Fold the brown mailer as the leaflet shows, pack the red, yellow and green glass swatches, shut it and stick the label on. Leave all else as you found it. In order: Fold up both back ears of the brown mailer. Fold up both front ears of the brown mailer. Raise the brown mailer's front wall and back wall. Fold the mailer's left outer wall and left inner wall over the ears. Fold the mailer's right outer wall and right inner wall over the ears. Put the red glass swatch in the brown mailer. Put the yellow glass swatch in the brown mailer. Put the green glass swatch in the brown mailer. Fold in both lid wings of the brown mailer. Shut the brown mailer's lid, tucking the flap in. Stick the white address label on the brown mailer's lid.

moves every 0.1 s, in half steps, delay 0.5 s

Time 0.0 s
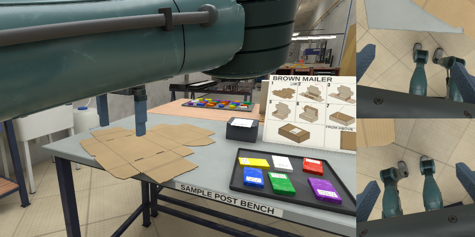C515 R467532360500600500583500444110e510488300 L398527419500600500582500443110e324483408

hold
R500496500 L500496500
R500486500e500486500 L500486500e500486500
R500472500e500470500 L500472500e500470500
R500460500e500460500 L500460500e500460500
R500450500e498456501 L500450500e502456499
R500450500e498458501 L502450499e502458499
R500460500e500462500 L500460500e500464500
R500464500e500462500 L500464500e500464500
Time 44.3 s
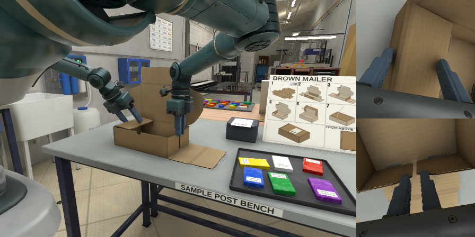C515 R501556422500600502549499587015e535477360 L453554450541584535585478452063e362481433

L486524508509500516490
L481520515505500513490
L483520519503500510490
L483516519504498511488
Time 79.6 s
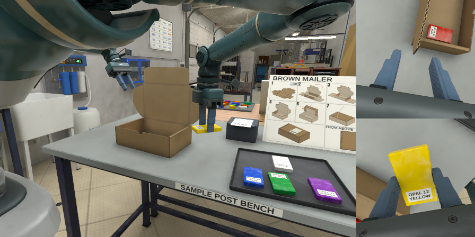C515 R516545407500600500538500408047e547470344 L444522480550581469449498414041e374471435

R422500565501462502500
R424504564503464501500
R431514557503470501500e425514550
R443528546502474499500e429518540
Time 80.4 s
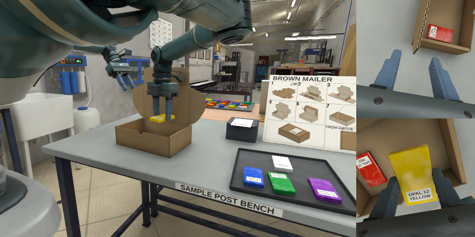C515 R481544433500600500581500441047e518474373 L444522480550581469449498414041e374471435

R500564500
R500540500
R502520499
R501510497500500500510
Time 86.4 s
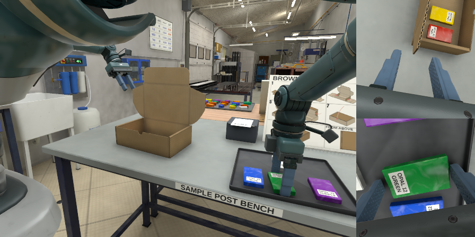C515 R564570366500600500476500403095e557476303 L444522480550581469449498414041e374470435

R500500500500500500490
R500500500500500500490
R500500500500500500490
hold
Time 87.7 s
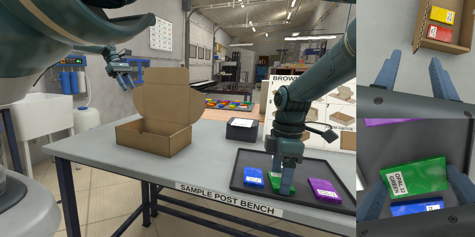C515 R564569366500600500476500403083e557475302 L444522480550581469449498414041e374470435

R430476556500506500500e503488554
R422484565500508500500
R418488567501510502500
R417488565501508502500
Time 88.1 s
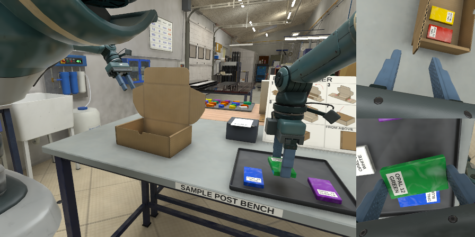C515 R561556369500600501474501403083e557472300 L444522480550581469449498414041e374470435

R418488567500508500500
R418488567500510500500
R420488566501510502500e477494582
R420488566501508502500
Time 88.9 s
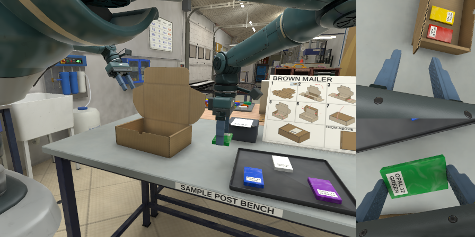C515 R527549397500600500462500407083e553471331 L444522480550581469449498414041e374471435

R418486567500508500500e439496578
R420488566500508500500e437504571
R429502557500508500500e438508561
R445520545500506500500
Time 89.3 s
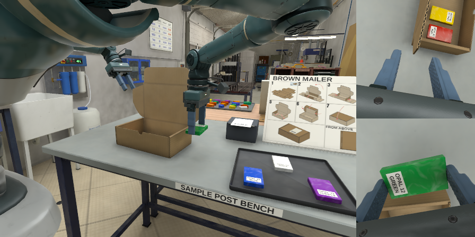C515 R510547412500600500456500410083e544472348 L444522480550581469449498414041e374471435

R469548527503504501500
R489572509
R498584501
R502582499500500500500
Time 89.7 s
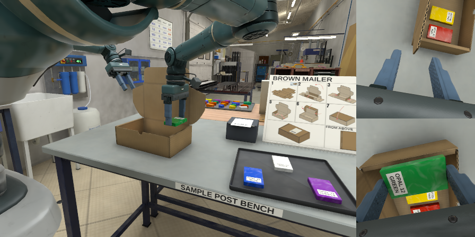C515 R493545426500600500451500413083e531472364 L444522480550581469449498414041e374470435

R500566500
R501540502
R500520500
R500510500500500500510
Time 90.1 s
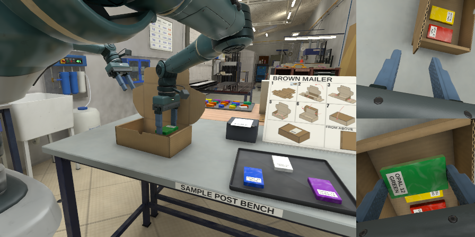C515 R489559430500600501449501414083e525480368 L444522480550581469449498414041e375470435

hold
hold
hold
hold
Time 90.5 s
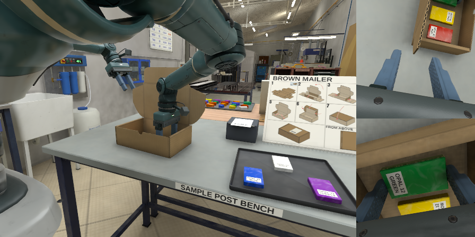C515 R489569430500600501449500414083e522487368 L444522480550581469449498414041e374470435

hold
R500482500e505482502
R500460500
R502430499
R501410497
R501404497500496500500
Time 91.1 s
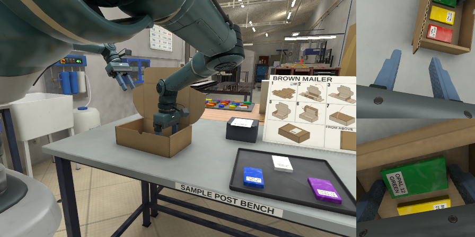C515 R489570430500600500449500414093e522487368 L444522480550581469449498414041e375470435

R502414496502492499493e517448493
R506440490505484497500
R511464482507474496489
R512478481509466495500
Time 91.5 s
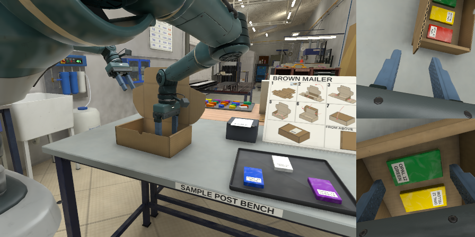C515 R489556430500600501449501414093e525479368 L444522480550581469449498414041e374470435

R512482481510464494494
R511486480510466494500
R512484481509466495494
R513484483509466495500
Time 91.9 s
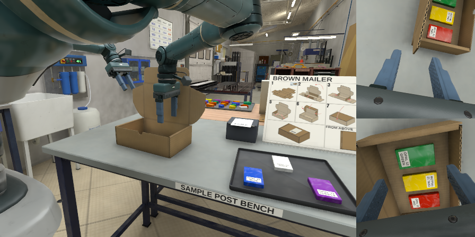C515 R490542427501600504460504408080e530470365 L444522480550581469449498414041e374470435

R513486483510466494495e524486473
R514486485510466494500e524484470
R516486488510466494495e523488471
R519488489509466495500e523490468
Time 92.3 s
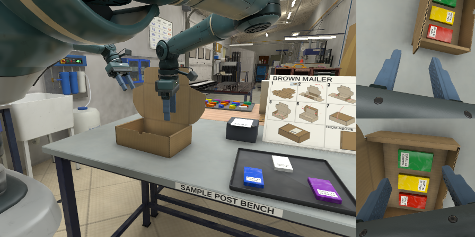C515 R493538423503599512486513402068e536467359 L444522480550581469449498414041e375470435

R519490489509466495497
R520490491510464494500
R523490492510464494496
R524492493510466494500
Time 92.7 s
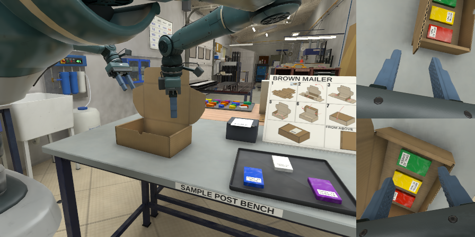C515 R496535420504598521513521403058e541465353 L444522480550581469449498414041e374470435

R526492497510466494500
R526492497510466494500
R524492498510466494495
R524492498510466494500
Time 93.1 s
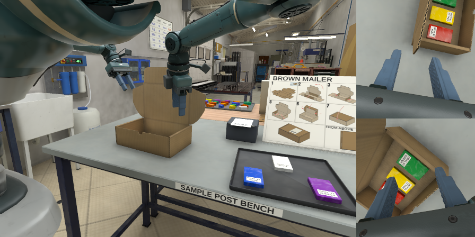C515 R500533418501596529539526412051e546464345 L444522480550581469449498414041e374470435

R524492498509466495500e513494467
R523492501510466497500
R524490502511466496496
R524492502510466494500
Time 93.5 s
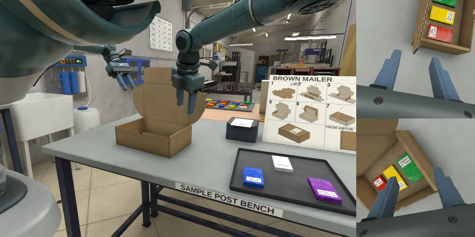C515 R506531417497593536562530427046e550464338 L444522480550581469449498414041e374470435

R523492503510466494500
R521492504510466494500
R522492506510464494500
R524492505510464494500
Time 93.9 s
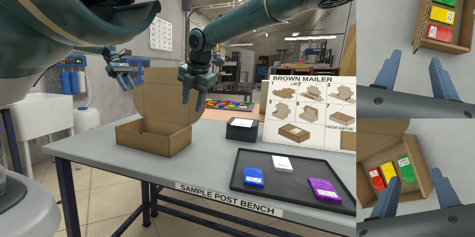C515 R511529417490590541579533448042e553464330 L444522480550581469449498414041e374471435

R523492508510466494500
R521490509512466493500
R519492510510464494500e502504495
R519492510510464494500e500504500
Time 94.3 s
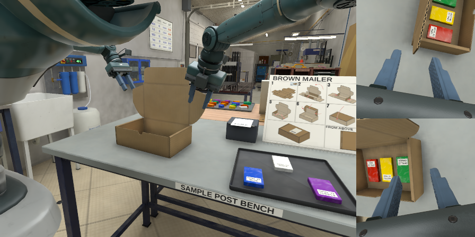C515 R516527418482588544591532473042e554466326 L444522480550581469449498414041e374471435

R520492511510466494500e500508500
R520492511510466494500e499510503
R518492511510464494500e499508507
R516492512510464494500
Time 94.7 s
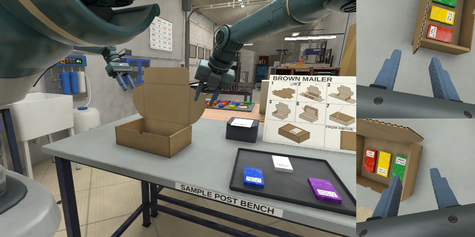C515 R521526419474585545596529500042e555467323 L444522480550581469449498414041e374470435

R514494513510466494500
R512494514511466496500
R509496516511466496500
R506498515512466493500
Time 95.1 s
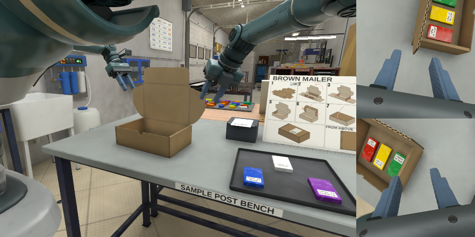C515 R525524422465583544593524528042e555469324 L444522480550581469449498414041e374470435

R503496517512466493500
R501498518510464494500
R499500519510464494500
R499500519510466494500e485500538
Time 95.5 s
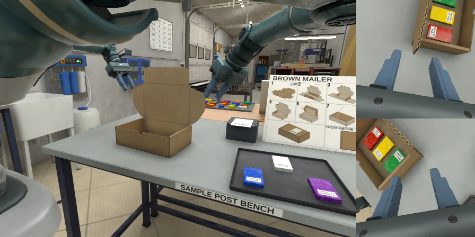C515 R528523425457581540583518553042e554472328 L444522480550581469449498414041e374470435

R498500517510468494500
R499498514509476495500
R500500509505484497500
R500500504502492499500
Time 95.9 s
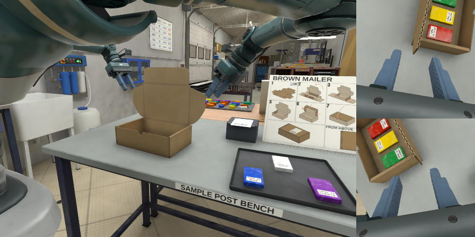C515 R528522429451580535567509574042e551474335 L444522480550581469449498414041e374470435

hold
hold
R490514503500500500493 L506512494499500498493
R480530509499498498484 L514526488496498498484
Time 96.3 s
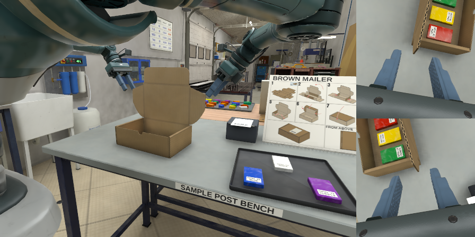C515 R528522432447580530552502586042e548475341 L444522480550581469449498414041e374470435

R473540513 L521538484
R476540514500500500495 L522540483499500498494
R480532509 L518530487500500500500
R487520505 L512520493
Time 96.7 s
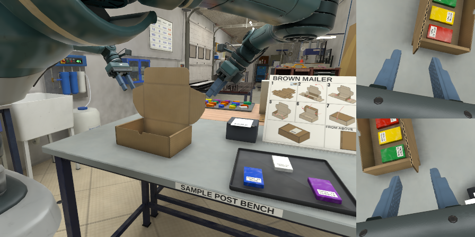C515 R527523432447580529551502586036e548475342 L444523480550581469449498414037e374471435

R493508504 L505510497
R497502502
hold
R500500500500500500478 L500500500500500500478
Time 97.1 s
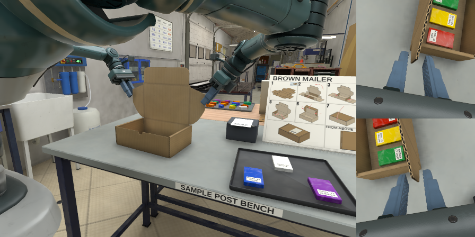C515 R522531435447580528550503587022e546479345 L448530476551580468450497414022e375475435

hold
hold
hold
hold
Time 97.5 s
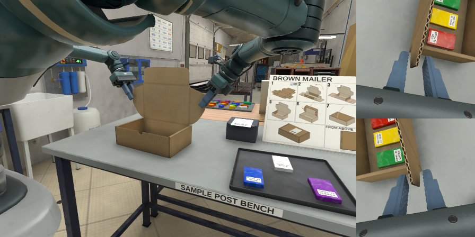C515 R521532435447580528550502587022e545480345 L449532476551580468450497413022e376476435

hold
hold
R498500497500506500500 L498500497500494500500
R496500493500514500500 L499500494500486500500
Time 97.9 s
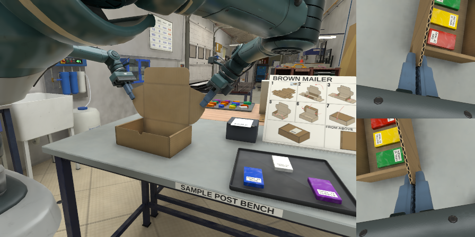C515 R521532435447580528550502587002e545480345 L449532476551580468450497413002e376476435

R492498491500524500500 L496500489500476500500
R490498490498532501500e520482463 L496498484500466500500e440478495
R487498489498536501500 L496498481500462500500e438478492
R486498487500538500500 L497498483500464500500e448480490
R484498488500538500500 L499498482500464500500
